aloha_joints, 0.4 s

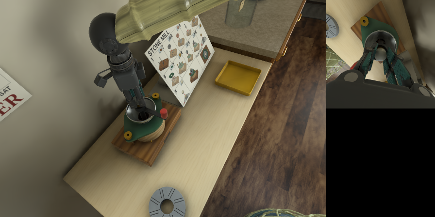R joints 130 12 45 77 -43 -74 -5, 847 -25 231, 0 -2 -100, 72 -69 1, 27. Torso joints 577. Camera 525 183 675, 41 -41 -82, -80 -58 -12
[2.272, 0.218, 0.790, 1.350, -0.747, -1.291, -0.086, 0.24, 0.577]

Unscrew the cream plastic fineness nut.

[2.190, 0.284, 0.951, 1.350, -0.896, -1.366, -0.923, 0.19, 0.577]
